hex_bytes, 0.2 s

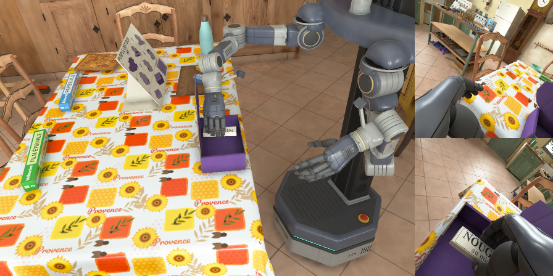R -12 726 955, 0 100 0, 3 0 -100, 31, tips 15 24 124, 21 72 125, 4 69 126, -13 68 121, -28 68 109. L 229 664 720, -74 50 45, 52 0 86, 96, tips 15 12 123, 21 -106 124, 4 -106 125, -12 -107 122, -28 -105 102. Base. Camera 1593, -5 62 78, 100 8 0

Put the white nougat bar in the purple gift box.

7F180B8938038027A1D46800800800800800800800800800800800800800800800800800800800800800000800800800800800800800800800800800800800800800800800800
